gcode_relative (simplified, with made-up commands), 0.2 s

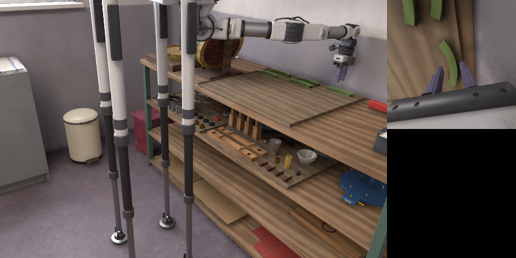R 922 -131 895, 0 1 -100, 97 25 0, 35. Base. Camera -346 -1252 1365, 36 82 -44, 92 -40 2

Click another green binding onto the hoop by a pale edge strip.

G91 G1 X-0.4 Y0.1 Z-2.9
